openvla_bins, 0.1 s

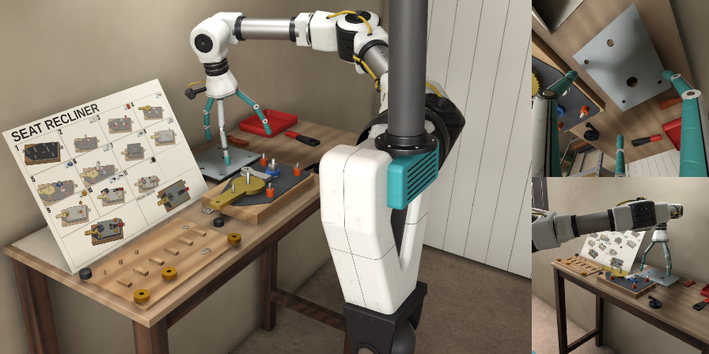R -82 -90 1634, 18 84 51, 14 -54 83, 175, tips 0 -96 200, 83 48 200, -83 48 200. Base. Camera 708, 1 -90 -44

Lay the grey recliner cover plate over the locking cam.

126 128 134 129 112 118 255 128 128 128 128 128 128 128 128 128 128 128 128
